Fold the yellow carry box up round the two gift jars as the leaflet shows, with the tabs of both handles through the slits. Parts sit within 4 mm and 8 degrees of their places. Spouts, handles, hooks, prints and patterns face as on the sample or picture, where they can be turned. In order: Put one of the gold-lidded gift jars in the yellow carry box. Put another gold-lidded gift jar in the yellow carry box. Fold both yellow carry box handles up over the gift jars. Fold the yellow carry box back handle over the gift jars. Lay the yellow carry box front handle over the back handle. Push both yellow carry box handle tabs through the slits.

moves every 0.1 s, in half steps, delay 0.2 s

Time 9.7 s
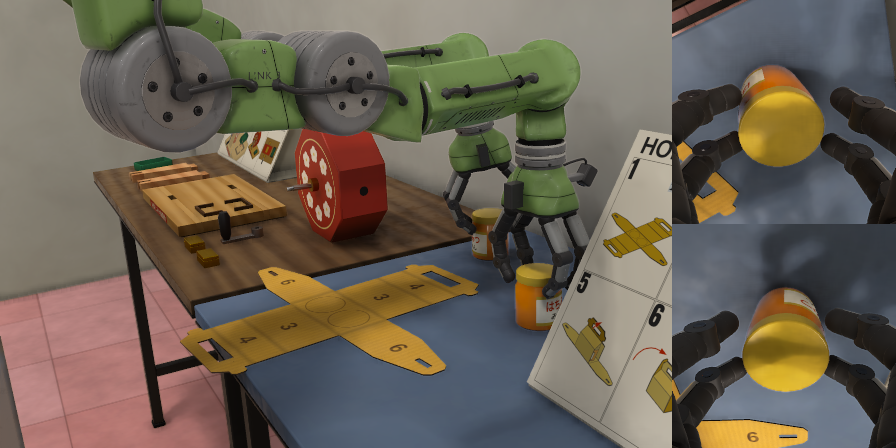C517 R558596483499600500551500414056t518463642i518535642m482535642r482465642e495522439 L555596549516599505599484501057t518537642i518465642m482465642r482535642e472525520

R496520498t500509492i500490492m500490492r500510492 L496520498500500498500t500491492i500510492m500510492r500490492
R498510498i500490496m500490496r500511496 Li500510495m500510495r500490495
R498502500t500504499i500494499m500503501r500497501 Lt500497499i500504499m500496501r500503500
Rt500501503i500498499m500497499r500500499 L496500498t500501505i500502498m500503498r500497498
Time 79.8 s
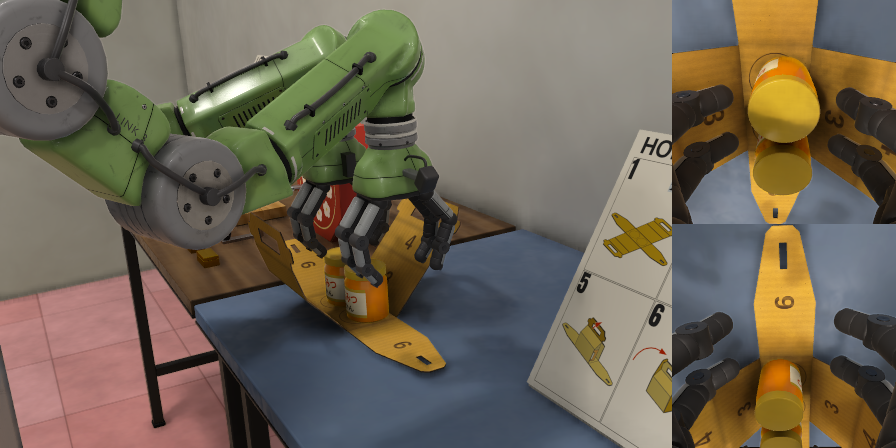C517 R513582470500600500410500457066t518459642i518541643m482541643r482459643e461540416 L495587512500600500590500543067t518541643i518459642m482459642r482541643e421542500

L498512498t500498497i500502498m500502498r500498498
L498526498t500496500i500505500m500505500r500495500
L496536496t500498498i500502497m500502497r500498497
L496542496t500496494i500503494m500503494r500497494
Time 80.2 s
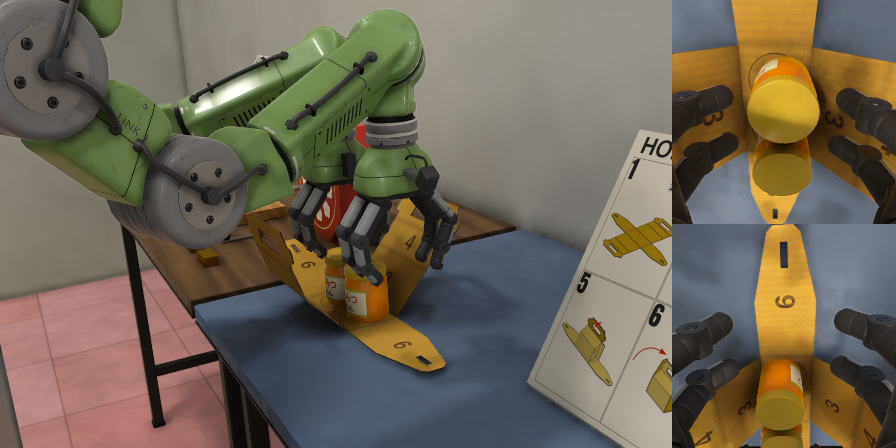C517 R513582470500600500410500457066t518459642i518541643m482541643r482459643e461540417 L495588511500600500590500543066t518541643i518460642m482460642r482540642e421542500

L498540496t500496499i500505499m500504499r500495499
L498534498t500501500i500500498m500500498r500500498
L498528498t500499497i500504493m500504493r500496493
L500520500t500492491i500509492m500509492r500491492
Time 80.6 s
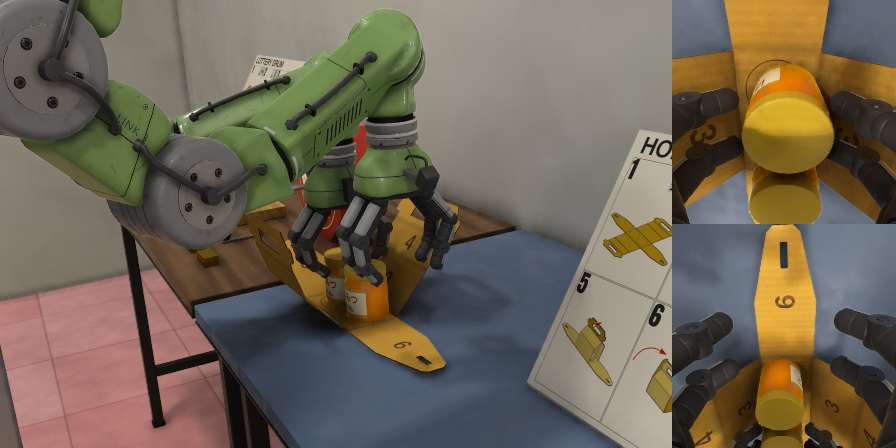C517 R513582470500600500410500457066t518459642i518541643m482541643r482459643e461540417 L495597511500600500590500543056t518536638i518464638m482464638r482536638e420546500

L500510500t500490491i500510494m500510494r500490494
Lt500492495i500508498m500508498r500504502
Lt500499502i500504498m500503498r500501500
Lt500501504i500508496m500507496r500495497
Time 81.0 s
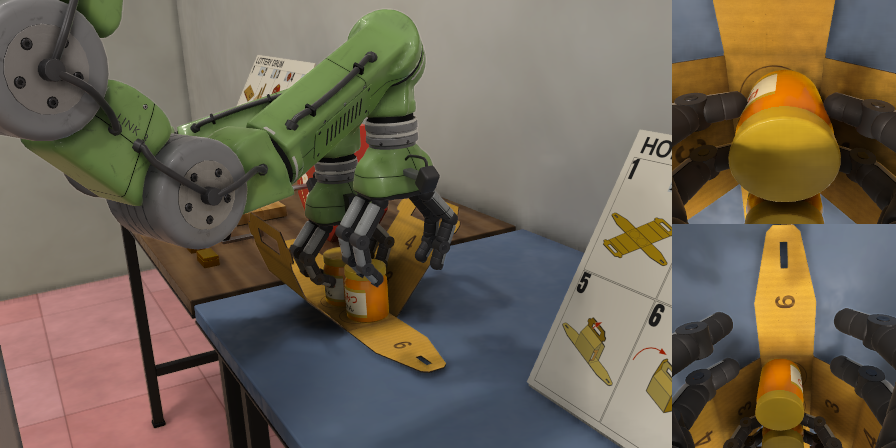C517 R513582470500600500410500457066t518459642i518541643m482541643r482459643e461540417 L495601511500600500590500543044t518530633i518471632m482471631r482529632e420548500

Lt500496502i500512495m500511495r500486494
L498500498t500493500i500512495m500511495r500486494
Lm500510497
hold
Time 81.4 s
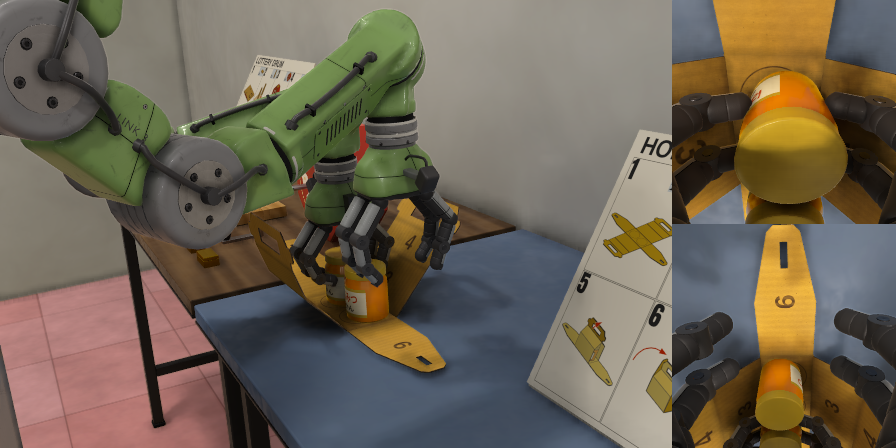C517 R513582470500600500410500457066t518459642i518541643m482541643r482459643e461540417 L495601511500600500590500543043t518532635i518473630m482474630r482531632e419548500

L496496498
L494494499500498500500
L492490499500492500500t500493498
L492488497500488500500
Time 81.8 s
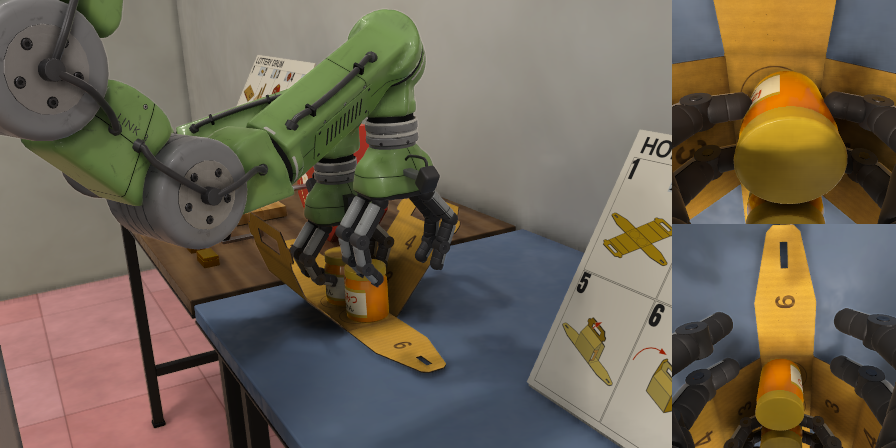C517 R513582470500600500410500457066t518459642i518541643m482541643r482459643e461540417 L495601511500600500590500543042t518531636i518473631m482473630r482531632e419548500

L492490497500486500500
R498498498 L492492497500486500500
L494494499
hold
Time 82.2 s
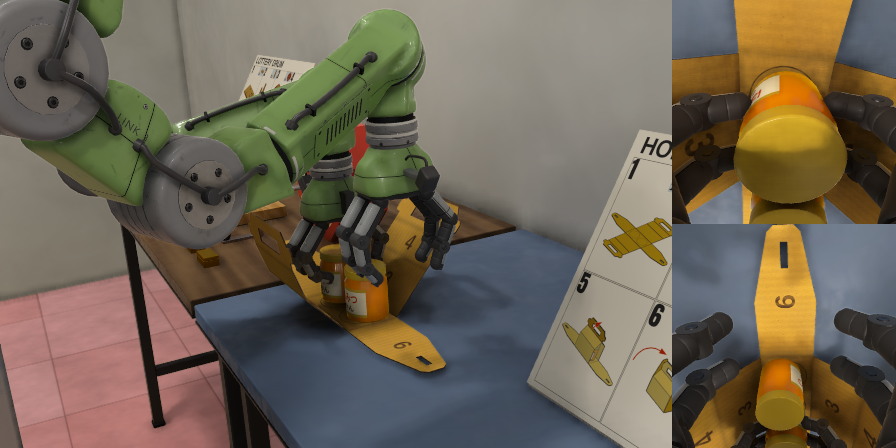C517 R513582470500600500410500457066t518459642i518541643m482541643r482459643e461540417 L493600511500600500587500550042t519531636i518473631m482473630r482531632e418547499

hold
hold
L498502498
L498508498500502500500
L498510498
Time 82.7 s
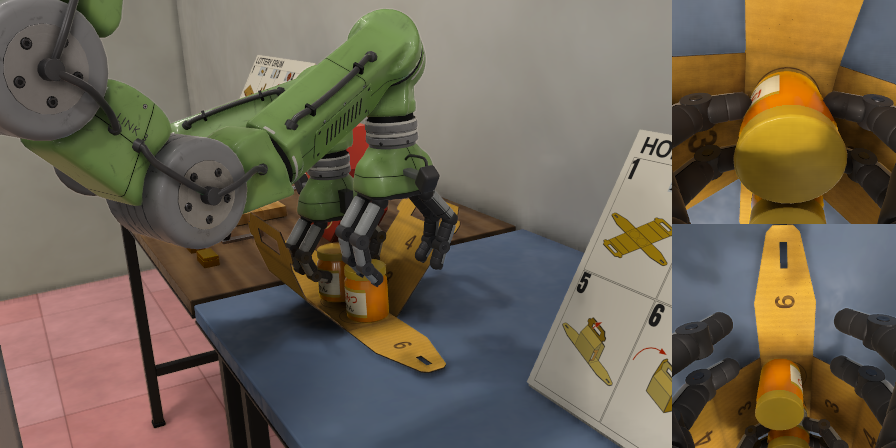C517 R513582470500600500410500457066t518459642i518541643m482541643r482459643e461540417 L493599510500600500585500553042t519531636i518473631m482473630r482531632e417547499

L500510498500502500500t500495498i500508497m500508498r500490496
Lt500498499i500503499m500503499r500496499
L498502498t500501501i500499500m500500499r500501501
L498500500t500501502m500499500r500502503
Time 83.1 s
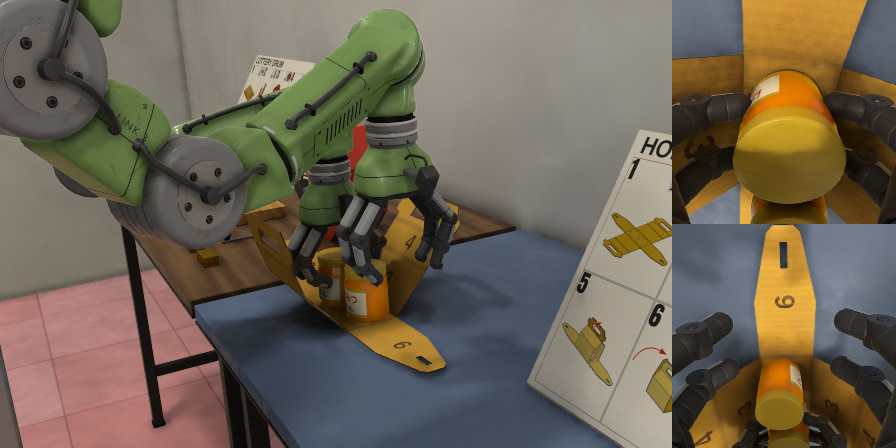C517 R513582470500600500410500457066t518459642i518541643m482541643r482459643e461540417 L493601510500600500586500552042t519531635i518473631m482473631r482530632e417547499

L498496500t500503504i500498500m500498500r500502504
L496486498t500504505i500498500m500497500r500503505
R496498500 L498472498t500507507i500492504m500492505r500506508
R493500509 L498450500t500507504i500491508m500491508
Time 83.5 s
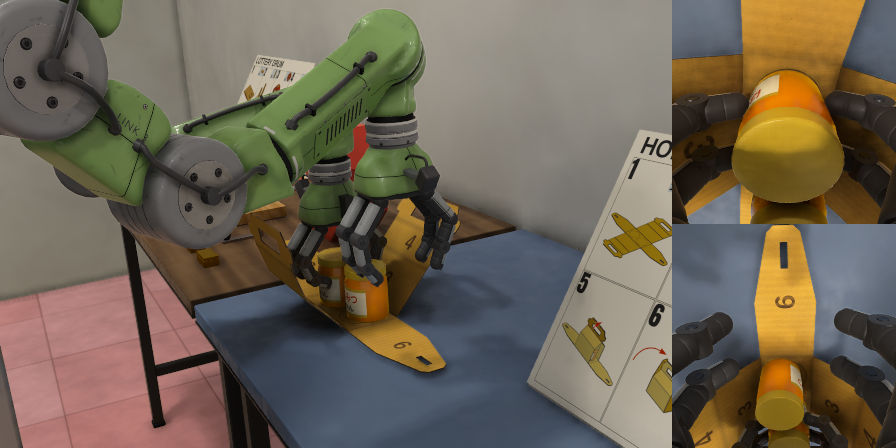C517 R513582470500600500410500457066t518459642i518541643m482541643r482459643e461540417 L493601510499600500586500552047t519533638i518471631m482471631r482533635e417547499

R490504521 L496436504t500498497i500499499m500499499r500499495
R483508540 L491440523500502500500t500493489r500497494
R476510555 L483456544500504500500t500492488r500497493
R472510566 L478470567500506500500t500497493i500499500m500499500r500498497
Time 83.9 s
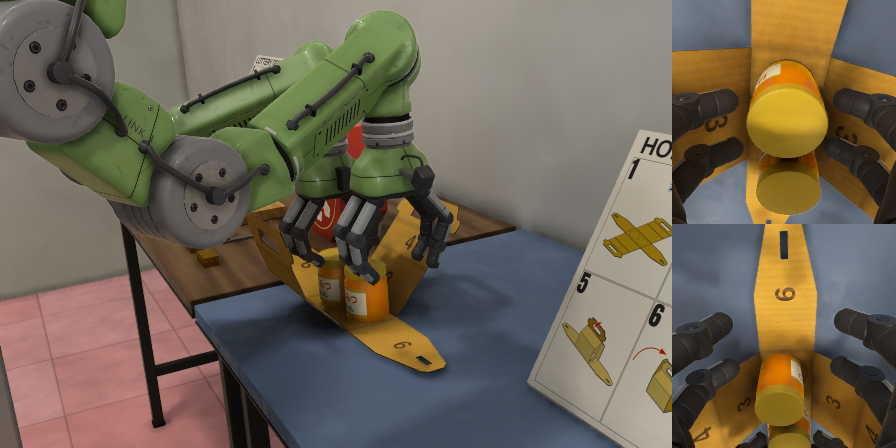C517 R512583473500600500410500457066t518459642i518541643m482541643r482459643e462541417 L492590511500600500586500551056t519537640i518466635m482466634r482536638e418544499

R472510568 L473480582500508500500t500499499i500503500m500503500r500497500
R472512566 L472484588500508500500t500502501i500501499m500500499r500499497
R473510562 L471486582500508500500t500500502i500503499m500503499r500498499
R479506545 L477488563502506500500t500497501i500507497m500507497r500493497
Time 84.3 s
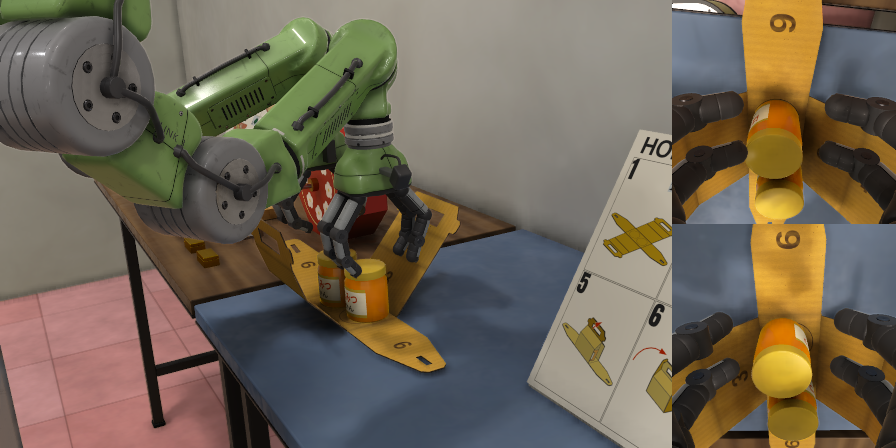C517 R506585487500600499410500457066t518459642i518541643m482541643r482459643e465542424 L488584526500600500588500547048t519532632i518468632m482468632r482533634e417541501

R487504528502498502500 L485492542502504502500t500499499i500499500m500499500r500500499
R493502511 L490496519t500500498
Lm500496501r500503499
hold
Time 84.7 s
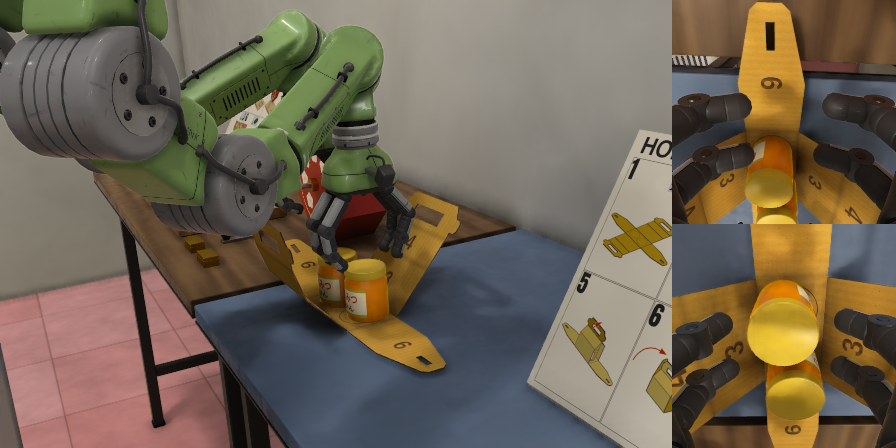C517 R503587497500600500410500456066t518459642i518541643m482541643r482459643e467543430 L483582539500600499590500543043t519531632i518472630m482472630r482529631e418541504

hold
hold
hold
L502498498
hold
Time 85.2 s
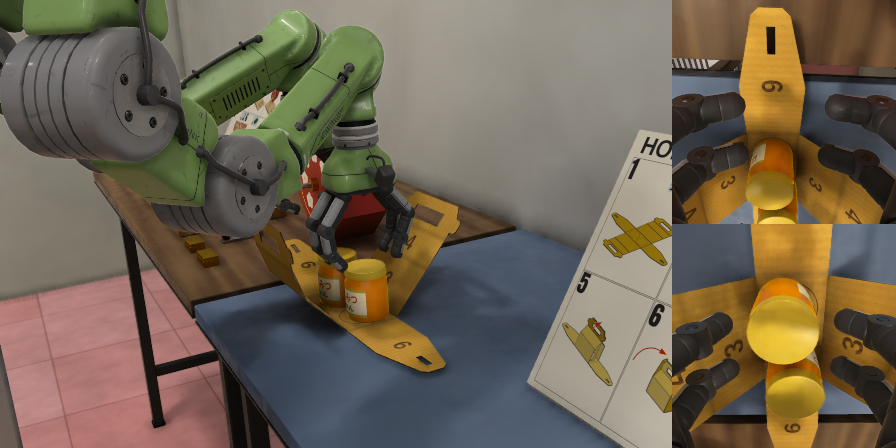C517 R502587497500600500410500456066t518459642i518541643m482541643r482459643e467543431 L483582539500600500590500544047t519532631i518469631m482469630r482531630e418541504

hold
hold
R498510498t500502500i500498500m500497500r500503500
R498524498t500506500i500492499m500491499r500508499
R500536498t500503495i500496493m500495493r500505493
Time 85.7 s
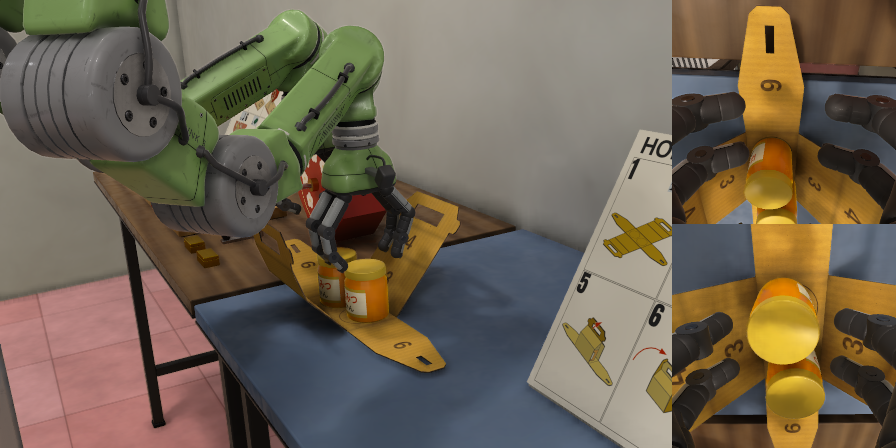C517 R502587496500600500410500456066t518459642i518541643m482541643r482459643e467543430 L484582539500600500590500544047t519532631i518469631m482469630r482531630e419541504

R500542498t500503493
R500542498t500501499i500501500m500501500r500501500
R500536498t500505500i500493500m500494500r500506500
R500526498t500500499i500496493m500496493r500503493
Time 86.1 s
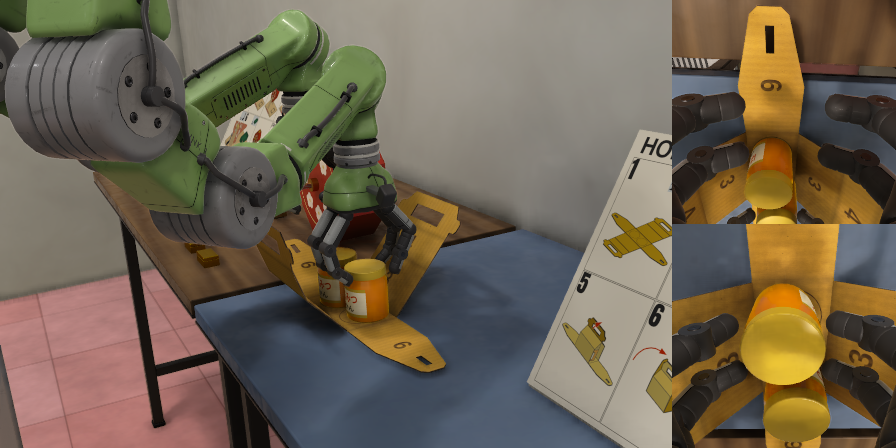C517 R502594496500600500410500456055t518464638i518535638m482535638r482465638e467546430 L484582539500600500590500544047t519532631i518469631m482469630r482531630e419541504

R500520498t500506491i500491491m500491491r500508491
Rt500507492i500494493m500494493r500506493
R498502498t500508495i500504501m500501500r500496501
Rt500501502i500496498m500496498r500504498
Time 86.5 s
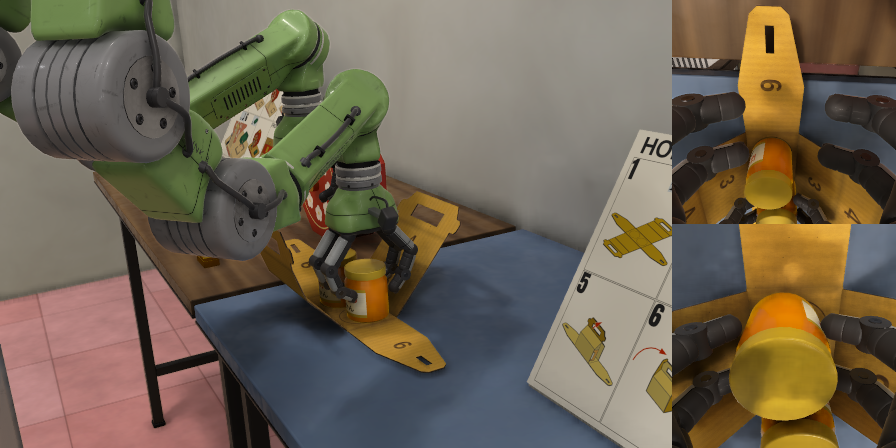C517 R503601496500600500410500456047t518467636i518530633m482530633r482470633e467549429 L484582539500600500590500544047t519532631i518469631m482469630r482531630e419541504

Rt500498504i500490495m500491496r500509496
Rt500502503i500483493m500485494r500515494
Rt500506500i500485494m500486494r500515494
Ri500487495m500487496
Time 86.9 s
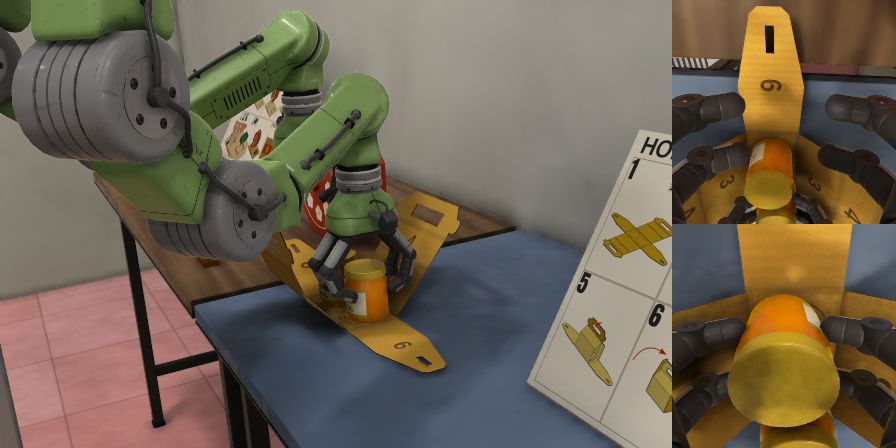C517 R502601496500600500410500456043t518469634i518528631m482528631r482470631e467549429 L484582539500600500590500544047t519532631i518469631m482469630r482531630e419541504

hold
R498496498
R496492498500498500500
R490490499500490500500t500507498
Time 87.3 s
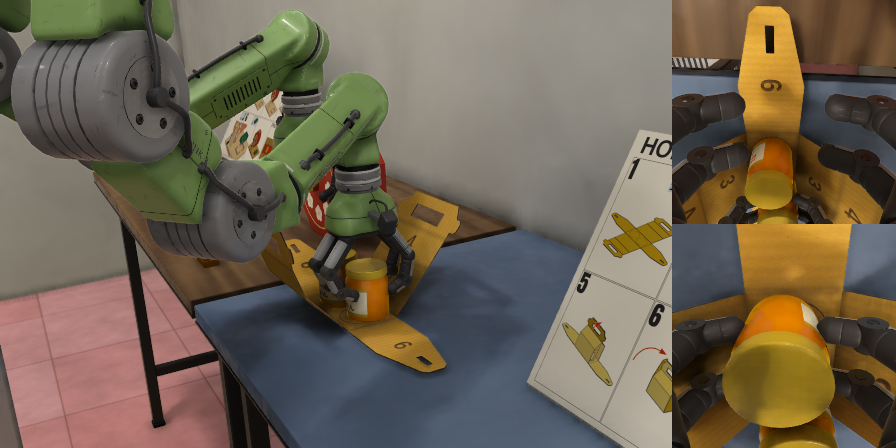C517 R502601496500600500410500456043t518469636i518527631m482527630r482470632e467549429 L484582539500600500590500544047t519532631i518469631m482469630r482531630e419541504

R488490499500480500500
R488490499500476500500
R490490499500478500500
hold
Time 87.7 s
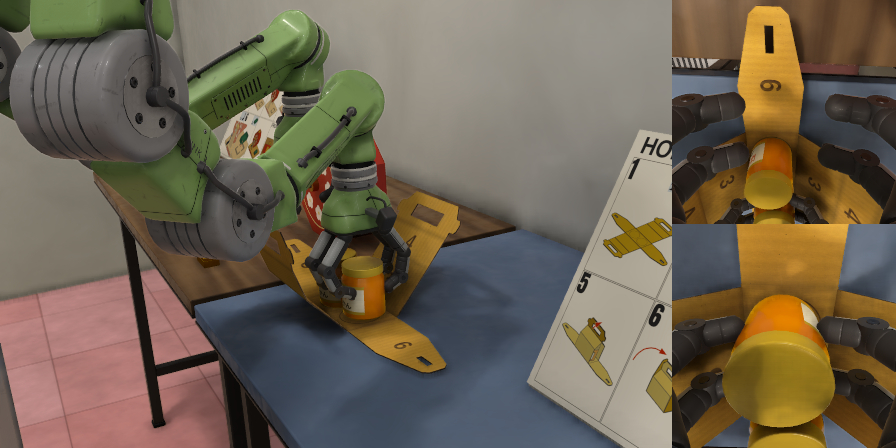C517 R501600496500600500414500450042t518469636i518527631m482527630r482470632e466549428 L484582539500600500590500544047t519532631i518469631m482469630r482531630e419541504

R496498498500496500500
hold
hold
R500502498500498500500
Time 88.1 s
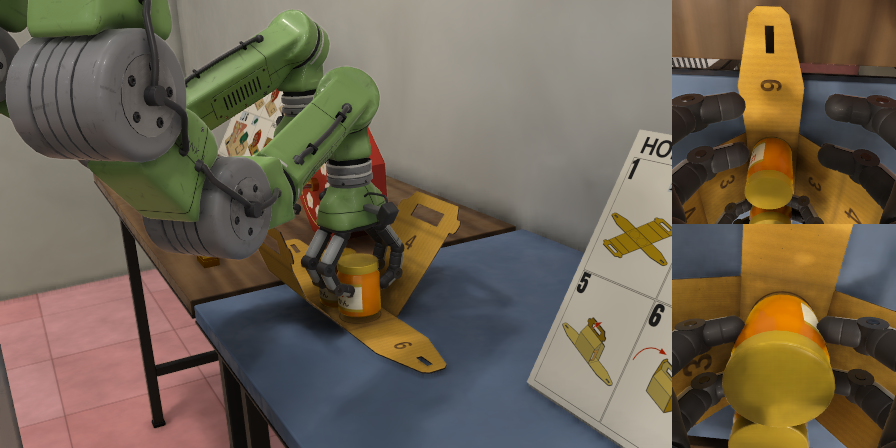C517 R500599496500600500419500441042t518469636i518527631m482527630r482470632e466548428 L484582539500600500590500544047t519532631i518469631m482469630r482531630e419541504

R498508498500494500500
R498510498
R498508498t500505498i500490497m500491497r500512496
Rt500502499i500497499m500497499r500504499
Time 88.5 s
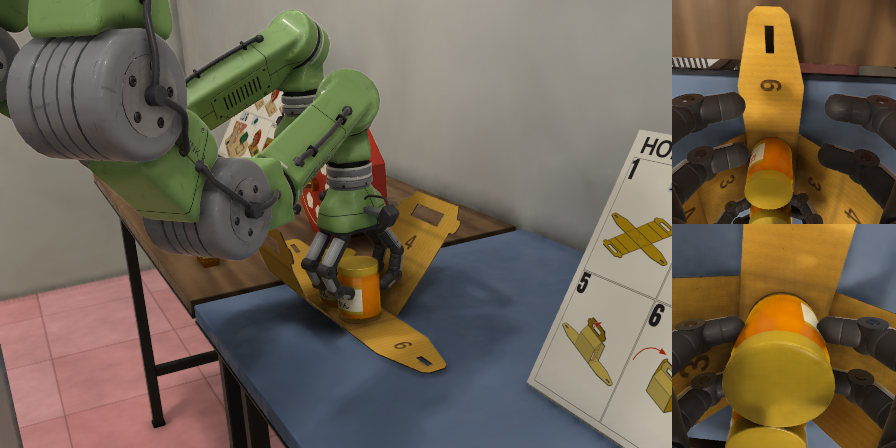C517 R500600496500600500420500439042t518469636i518527631m482527630r482470632e466548428 L484582539500600500590500544047t519532631i518469631m482469630r482531630e419541504

Rt500499501i500501500m500501500r500499500 L502500500500502500500
R500500498t500498503r500498500 L513504505500508500500
R500496498t500498503i500502500m500502500r500497500 L530506513500518500500
R500482498t500497505i500503500m500502500r500497502 L555512524500534500500
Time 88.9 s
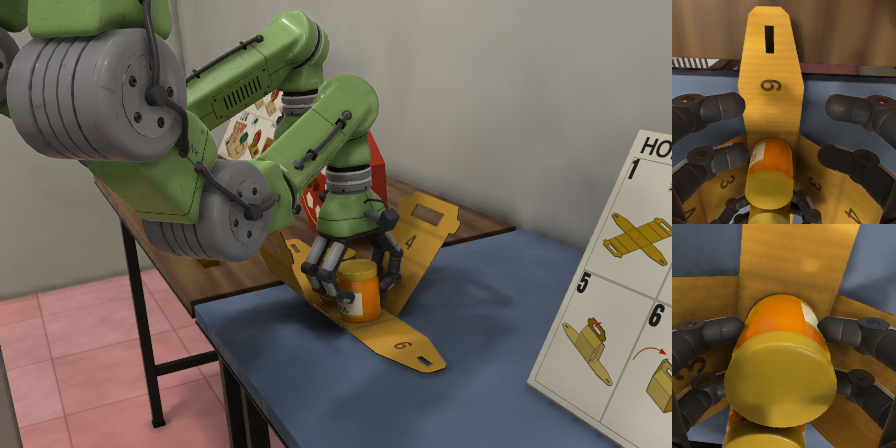C517 R499601496500600500421500439043t518469635i518528631m482528631r482469632e466549428 L484582539500600500590500543047t519532631i518469631m482469630r482531630e419541504

R500466498t500495506i500508505m500508505r500493508 L576516533500546498500
R499444494t500494505i500509508m500509508 L587518536500552498500
R502432486500502500500t500498500i500500499m500501499r500503497 L587518534502552498500
R507442459500510500500t500505491i500496495r500507493 L577512523502546498500
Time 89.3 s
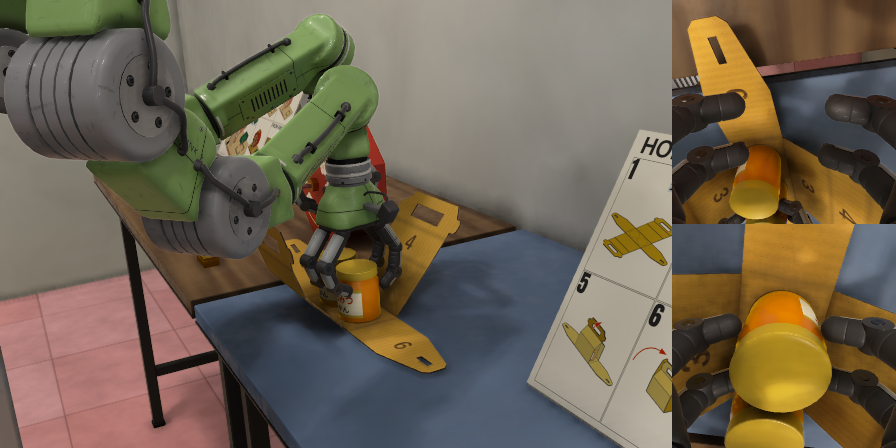C517 R500598496500600500421500439051t518465641i518532632m482531632r482465634e466548428 L495585544499600499598501521047t519532631i518469631m482469630r482531630e429542510

R514460432500516500500t500505490 L563508509502538498500
R519474409498520500500t500505490 L543502485502524498500
R521482401498522500500t500502495 L526498465502512498500
R516488418500518500500 L519494455502506498500
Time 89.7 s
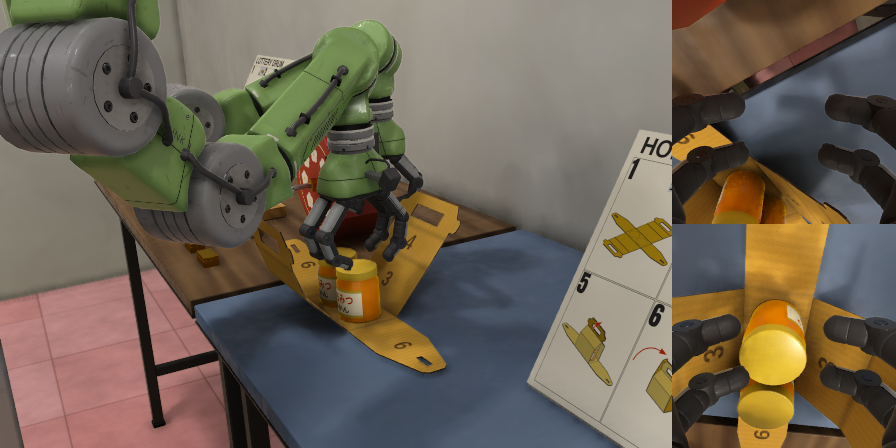C517 R502586489500600501417500444049t518467636i518532631m482532631r482468632e464544423 L512588550499600499599501488047t519532631i518469631m482469630r482531630e444540516

R512494444498512500500 L517494456
R507498471498508500500 L512496466500502498500
L508498479
L503498490
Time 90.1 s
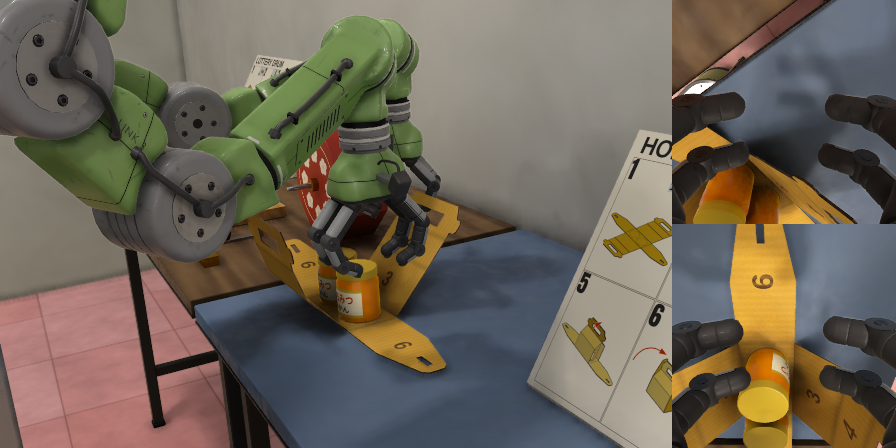C517 R505583472500600501411500455047t518468631i518531631m482532631r482469631e459542414 L517588541500600500598500482047t519532631i518469631m482469630r482531630e447540513

L500498496500500500500
hold
hold
hold
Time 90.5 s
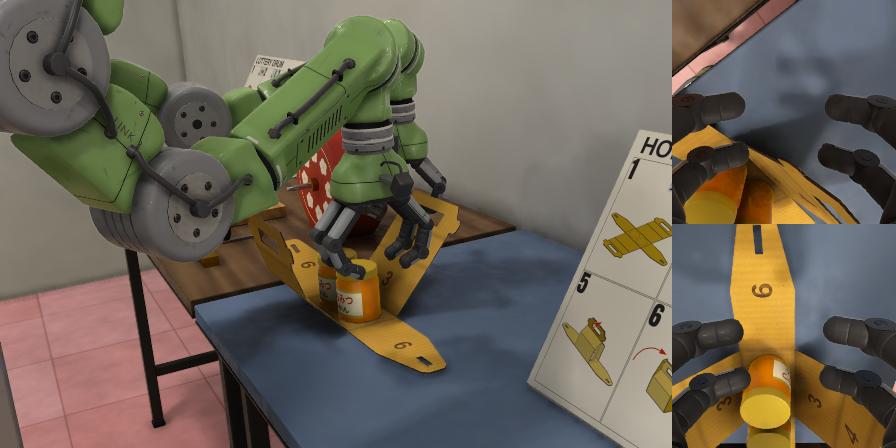C517 R506583471500600500410500457047t518469631i518531631m482532631r482469631e459542414 L518588538500600500598500481047t519532631i518469631m482469630r482531630e447540512

hold
L498500500
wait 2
L498498500
hold
